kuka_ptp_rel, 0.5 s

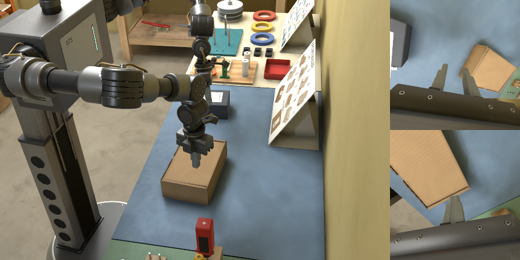R joints 99 12 -119 88 -63 10 -89, 555 -122 163, -1 0 -100, 97 -26 -1, 0. L joints 101 44 -124 119 -43 -11 -5, 489 234 163, 20 -29 -94, 25 -91 33, 32. Torso joints 816. Base. Camera 939 -1106 1103, -29 74 -61, 95 32 -6

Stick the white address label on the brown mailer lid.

R: PTP_REL {A1 -0.32, A2 -0.47, A3 -0.21, A4 -1.01, A5 0.09, A6 0.23, A7 -0.44}
R: GRIP(0.5)
L: PTP_REL {A1 -17.39, A2 37.83, A3 -4.53, A4 5.88, A5 41.63, A6 6.89, A7 -28.67}
SET_torso({t1 2.1})
